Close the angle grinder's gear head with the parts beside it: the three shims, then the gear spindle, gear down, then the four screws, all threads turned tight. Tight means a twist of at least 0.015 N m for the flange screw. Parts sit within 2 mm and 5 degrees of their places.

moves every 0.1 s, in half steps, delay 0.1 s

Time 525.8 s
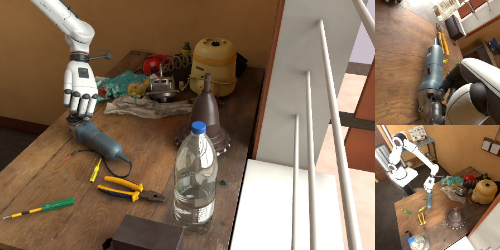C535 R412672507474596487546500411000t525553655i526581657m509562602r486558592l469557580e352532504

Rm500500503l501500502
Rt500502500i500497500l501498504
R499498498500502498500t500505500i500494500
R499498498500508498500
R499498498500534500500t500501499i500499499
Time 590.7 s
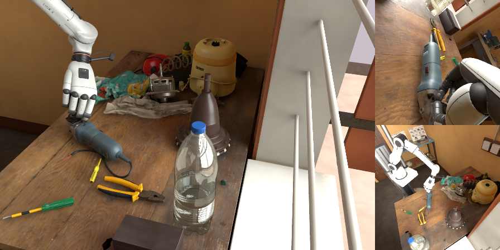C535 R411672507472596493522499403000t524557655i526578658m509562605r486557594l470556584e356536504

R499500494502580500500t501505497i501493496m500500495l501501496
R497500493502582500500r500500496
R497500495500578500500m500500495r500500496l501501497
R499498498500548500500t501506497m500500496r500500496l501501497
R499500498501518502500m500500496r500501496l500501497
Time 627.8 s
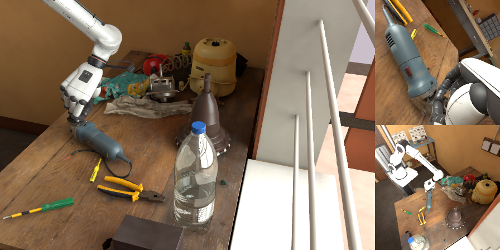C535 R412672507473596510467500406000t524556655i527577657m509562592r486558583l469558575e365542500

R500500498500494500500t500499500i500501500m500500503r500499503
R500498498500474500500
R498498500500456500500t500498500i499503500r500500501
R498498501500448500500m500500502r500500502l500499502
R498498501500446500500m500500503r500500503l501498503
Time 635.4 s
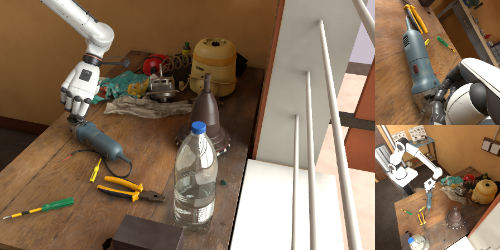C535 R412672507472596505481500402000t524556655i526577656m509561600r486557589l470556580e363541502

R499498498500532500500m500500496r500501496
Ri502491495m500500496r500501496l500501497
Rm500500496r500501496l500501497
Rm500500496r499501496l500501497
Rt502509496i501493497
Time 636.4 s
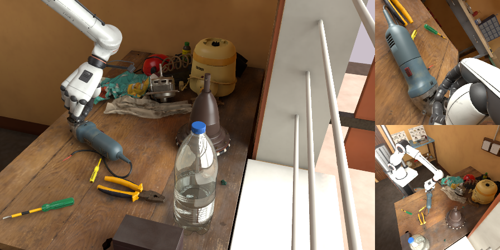C535 R412672507473596509468500405000t523554655i527579657m509561595r487557584l469558576e365542501

Rm500500507r499501505l501498505
Rt501499499m500500504r499500506l501498505
Rm500500503r499500506l501499505
R499498498m500500503r500500503
R499496498r500500503l500500503
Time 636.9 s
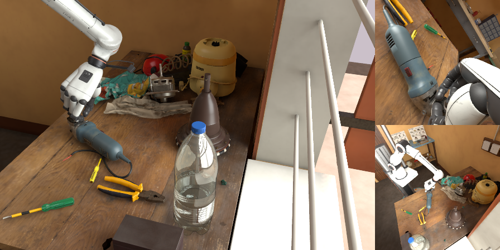C535 R412672507473596509468500405000t524552654i526581657m509561601r486557592l470556583e365542501

R499494498m500500503
R499492498m500501503
R499492498
hold
hold
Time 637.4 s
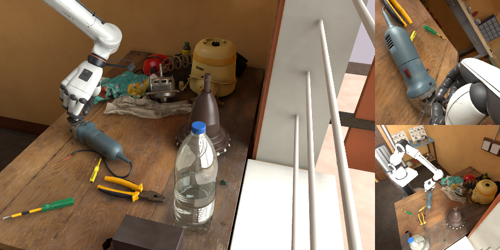C535 R412671507473596509468500405000t524552654i526581657m509562605r486557594l470556585e365542500

hold
R501498496498486501500
R503496495495472503500
R504496493491462502500
R502498492492460500500
R501498494492464500500
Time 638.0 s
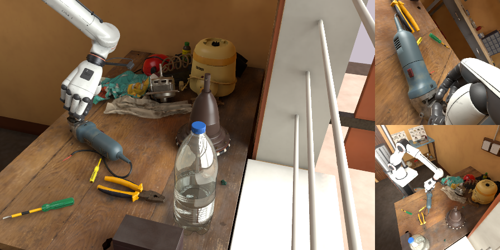C535 R413670505470595498489495401000t524552654i526581657m509562605r486557594l470556585e362541504

R501498494494474499500
hold
R499498498498496500500
hold
hold
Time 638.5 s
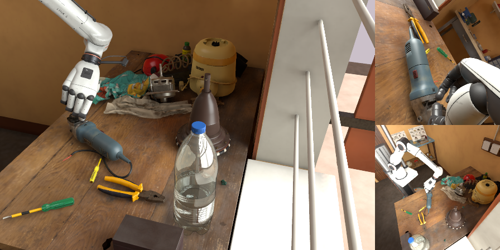C535 R413670504471595490505491401000t524552654i526581657m509562605r486557594l470556585e361540505

hold
R499500498
R499502498
R499502498
R499502498
hold
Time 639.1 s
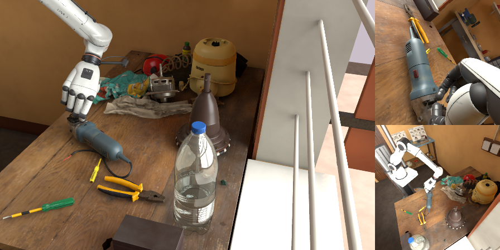C535 R413671504471595490505491401000t524552654i526581657m509562605r486557594l470556585e361541505

R499502498
R498502500
R498502500
R499498498t500500501
hold
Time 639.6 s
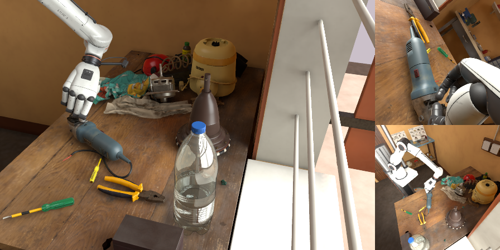C535 R413672504471595490505491401000t524552654i526581657m509562605r486557594l470556585e361541505

hold
hold
hold
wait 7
R498478500t501494500i499505500
R498456500t501493500
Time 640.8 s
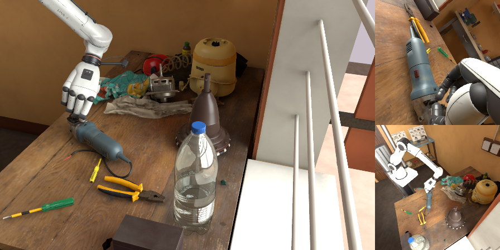C535 R413670504471595490505491401000t524551655i526582657m509562605r486557594l470556585e360540505

R499436498t500496500
R499428498
R499430498500502500500
R499444498
R499468498
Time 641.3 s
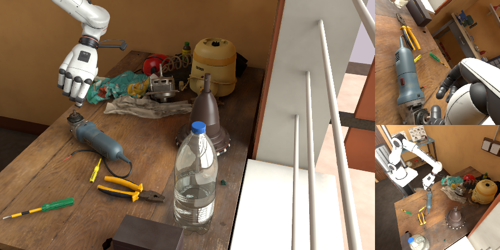C535 R413653504472595491504492400006t525547655i525586657m509562605r486557594l470556585e353532501

hold
hold
hold
hold
B502505500
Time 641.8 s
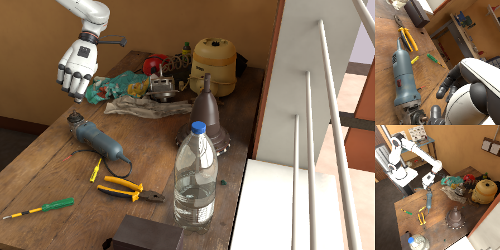C535 R413652504471595490504491400006t525547655i525586657m509562605r486557594l470556585e353532501

B507513500
B512522500
B516530500
B519538500
B522544500
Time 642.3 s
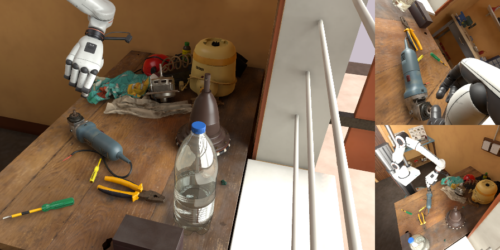C535 R418652518471595491504492400006t525547655i525586657m509562605r486557594l470556585e358532515

B526550500
B528554500
B529557500
B531559500
R498498500 B531560500
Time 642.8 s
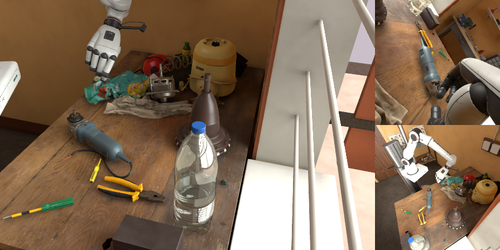C535 R429652550471595490504491400006t525547655i525586657m509562605r486557594l470556585e369532547

B531559500
B529557500
B527552500
B524546500
B521541500
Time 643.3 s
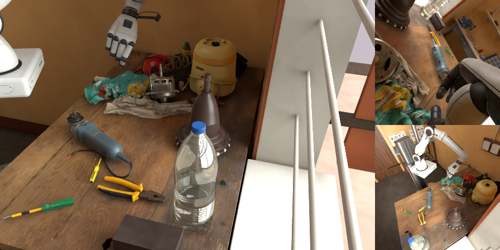C535 R440652582471595490504491400006t525547655i525586657m509562605r486557594l470556585e380532579

B517534500
B513525500
B509516500
B504508500
hold
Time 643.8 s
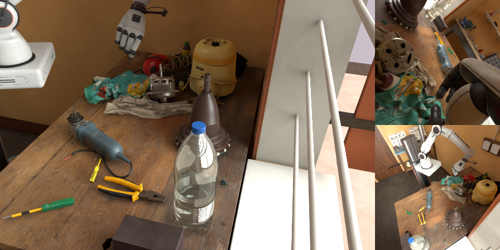C535 R444652595471595490504491401006t525547655i525586657m509562605r486557594l470556585e384532592

hold
hold
hold
R498468500
R499430498
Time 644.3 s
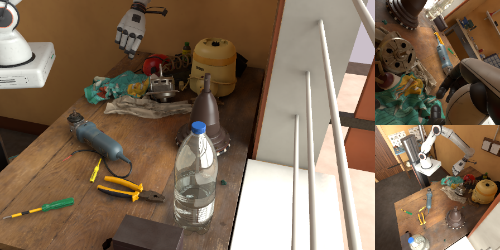C535 R444650595471595490504491400006t525547655i525586657m509562605r486557594l470556585e383531591

R498396500
R499386506500494500500
R500398529501472494500
R496424552502450490500
R493458566503440486500
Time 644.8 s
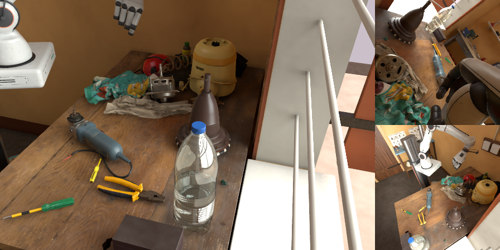C535 R444624601478597487524493403006t525547655i525586657m509562605r486557594l470556585e369521587

R494482570508436485500
R494496568509436488500
R495498567513436489500
R495498565515436489500
R495498567517434490500
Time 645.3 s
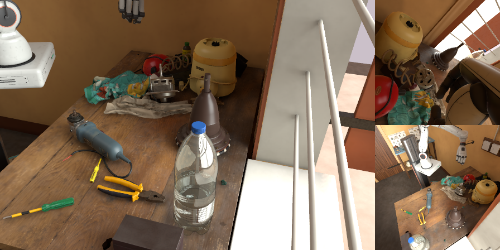C535 R444622620497599487575493434006t525547655i525586657m509562605r486557594l470556585e353514581

R497498567518434494500
R498498563519436496500
R500498564521436497500
R500498564521434499500
R500498560518438500500
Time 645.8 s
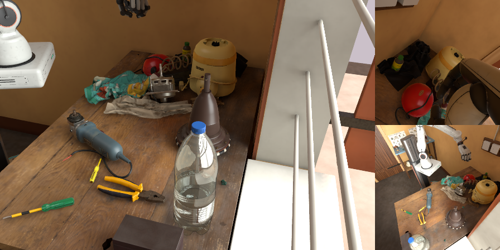C535 R444622640503600503599497489006t525547655i525586657m509562605r486557594l470556585e344511572

R501498556518442502500
R502498544516454504500
R505496532514466501500
R504498526512472501500
R501500521510476502500
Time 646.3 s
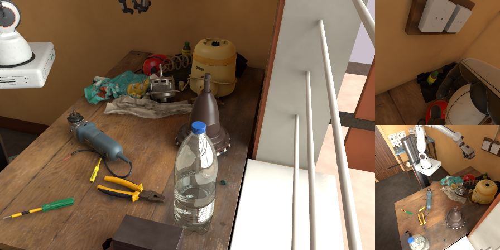C535 R445622652498599514595498530006t525547655i525586657m509562605r486557594l470556585e345511572

R502498517509480504500
R503498515507482504500
R504498517506482501500
R502500519505482503500
R502498519507480504500
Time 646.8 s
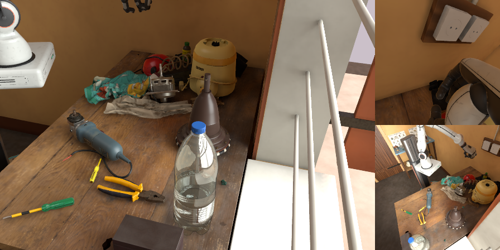C535 R445622658492598517588499547006t525547655i525586657m509562605r486557594l470556585e350512574

R501498521507478504500
R502500525507474506500
R505500532508470508500
R505502540508462508500
R505508548510454511500
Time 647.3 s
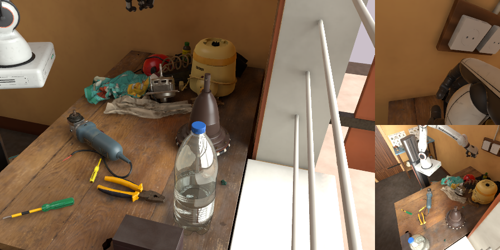C535 R445622667483597518572500570006t525547655i525586657m509562605r486557594l470556585e359515578

R506534553509450512500
R507564551509454512500
R503596531508470510500
R500620508
R497632497
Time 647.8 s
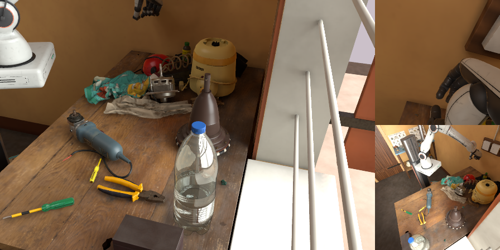C535 R446642678469594514544501590006t525547655i525586657m509562605r486557594l470556585e381529591

R497632495
R497626495502502499500
R497616495
R499598496
R499574496
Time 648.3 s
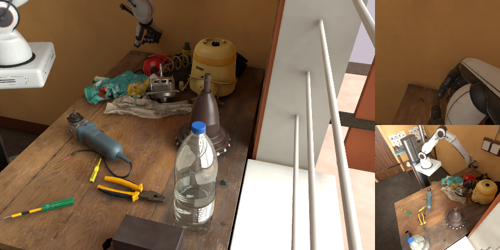C535 R446675678469594515544501590006t525547655i525586657m509562605r486557594l470556585e394543598

R499538496
hold
R499498498
R499500498
R498500500
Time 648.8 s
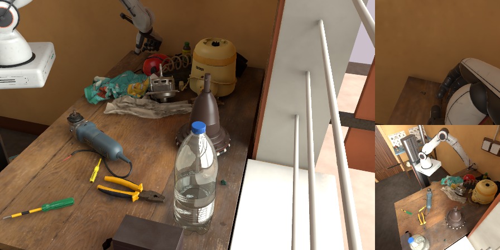C535 R446680677469594515545500589006t525547655i525586657m509562605r486557594l470556585e395546599

R492504506502504500500
R486508517502508499500
R480514524503510497500
R477514528503510497500
R481512520502508499500
